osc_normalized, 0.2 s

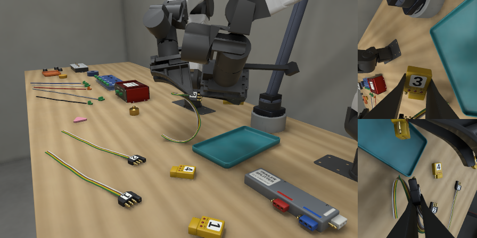R 246 -57 137, 26 57 -78, 52 60 61, 9. L 169 32 131, -41 -63 -66, 48 47 -74, 31. Camera 634 476 305, -52 -78 -35, -83 56 -2

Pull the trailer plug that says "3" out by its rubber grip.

[0.106, -0.140, -0.032, 0.034, -0.145, 0.064, 0.89, -0.023, 0.041, -0.072, 0.174, -0.130, -0.019, 0.30]
